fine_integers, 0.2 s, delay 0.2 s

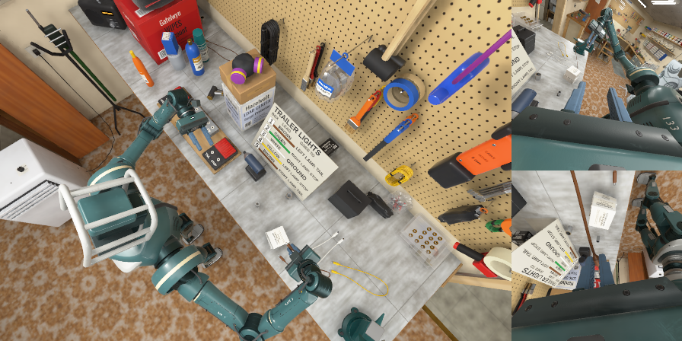R 397 -432 301, 16 52 -84, -97 -6 -22, 10. L 406 70 403, -18 -95 -27, -95 9 30, 40. Base. Camera 280 -355 1274, 22 24 -95, 74 -67 0
39683,-43172,30066,-19448,17246,3230,1041,40628,7009,40302,14390,-12560,7341,4030,0,0,0

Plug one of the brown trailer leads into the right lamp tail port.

37154,-37599,39825,-21437,13839,1497,0,41701,5549,36784,15099,-12416,7334,4030,0,-1,0
